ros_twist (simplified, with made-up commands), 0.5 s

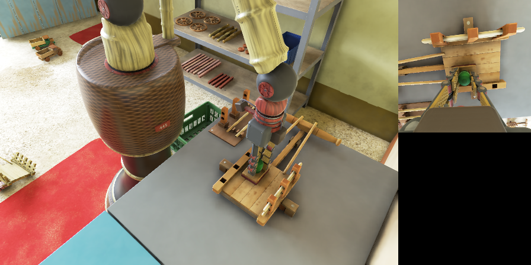R 567 84 69, 0 0 -100, 13 -99 0, 28. Base. Camera 856 -343 689, -56 43 -71, 61 79 0

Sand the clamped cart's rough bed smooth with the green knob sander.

twist: {linear: {x: 0.025, y: -0.133, z: 0.000}, angular: {x: 0.00, y: 0.00, z: 0.00}}
gripper: {position: 0.000}
cmd_vel: {linear: {x: 0.000, y: 0.000}, angular: {z: 0.002}}
